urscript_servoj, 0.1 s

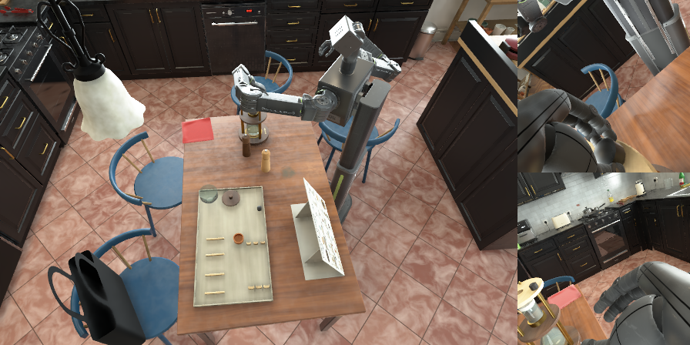R joints -49 43 67 130 120 -67 22, 301 -343 448, 8 86 -50, 100 -9 0, 27, tips 13 20 105, 18 59 106, 3 59 106, -11 60 102, -23 61 92. L joints 99 34 -109 87 136 -78 -98, 460 102 349, 0 0 -100, 76 65 0, 20, tips 12 -23 105, 20 -55 105, 5 -56 105, -8 -35 47, -18 -35 43. Torso joints 863. Base. Camera -268 1220 1516, 32 -49 -81, -84 -55 0
servoj([-0.8500, 0.7463, 1.1730, 2.2664, 2.0942, -1.1744, 0.3840]) # right
rq_move(169) # right
set_thumb([0.013, 0.020, 0.105]) # right
set_index([0.018, 0.059, 0.106]) # right
set_middle([0.003, 0.059, 0.106]) # right
set_ring([-0.011, 0.060, 0.102]) # right
set_little([-0.023, 0.061, 0.092]) # right
servoj([1.7211, 0.5896, -1.9105, 1.5160, 2.3767, -1.3641, -1.7075]) # left
rq_move(193) # left
set_thumb([0.012, -0.023, 0.105]) # left
set_index([0.020, -0.055, 0.105]) # left
set_middle([0.005, -0.056, 0.105]) # left
set_ring([-0.008, -0.035, 0.047]) # left
set_little([-0.018, -0.035, 0.043]) # left
set_torso([0.863])
set_base([0.000, 0.000, 0.0000])

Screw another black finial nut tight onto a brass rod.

servoj([-0.8503, 0.7451, 1.1724, 2.2673, 2.0936, -1.1740, 0.3833]) # right
set_ring([-0.011, 0.059, 0.102]) # right
servoj([1.7633, 0.7045, -1.9542, 1.6595, 2.3621, -1.1075, -1.3968]) # left
rq_move(187) # left
set_thumb([0.012, -0.023, 0.104]) # left
set_index([0.020, -0.056, 0.105]) # left
set_middle([0.005, -0.057, 0.105]) # left
set_ring([-0.008, -0.035, 0.048]) # left
set_little([-0.018, -0.034, 0.044]) # left
set_base([0.000, 0.000, 0.0001])
